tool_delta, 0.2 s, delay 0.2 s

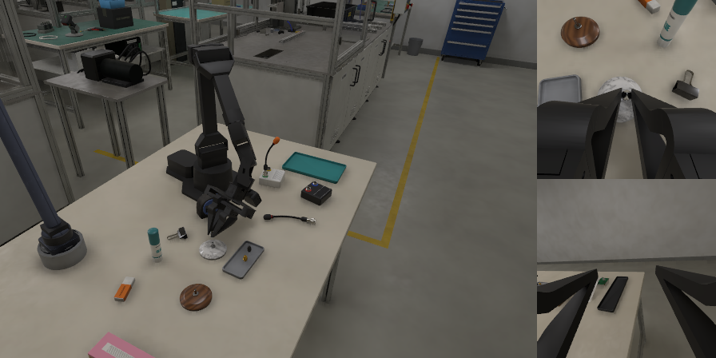R -589 396 29, 98 9 -15, -16 10 -98, 66. L -115 615 691, -41 77 -48, -76 0 65, 11. Camera 667, 2 54 84, 100 -5 0

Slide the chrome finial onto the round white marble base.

R500500500 L498494507500500500495
